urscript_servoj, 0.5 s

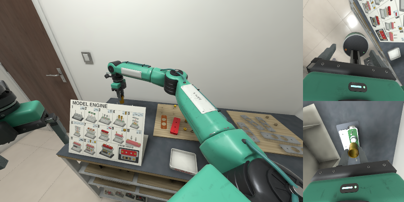R joints 101 21 -97 54 101 -93 -12, 769 -192 188, -1 1 -100, 70 -72 -1, 31. L joints 117 39 -83 120 -60 99 -95, 411 123 317, 0 0 -100, 0 -100 0, 110. Torso joints 551. Base. Head -32 33. Camera 131 -47 562, 71 -45 -55, -53 -85 0
servoj([1.7551, 0.3720, -1.7015, 0.9462, 1.7587, -1.6179, -0.2054]) # right
rq_move(183) # right
servoj([2.0393, 0.6730, -1.4499, 2.0979, -1.0441, 1.7294, -1.6514]) # left
rq_move(0) # left
set_torso([0.551])
set_base([0.000, 0.000, 0.0000])
set_head([-0.5596, 0.5765])

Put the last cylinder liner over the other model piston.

servoj([1.7099, 0.3644, -1.7344, 0.9526, 1.7469, -1.5499, -0.1968]) # right
rq_move(206) # right
set_base([0.000, 0.000, -0.0001])
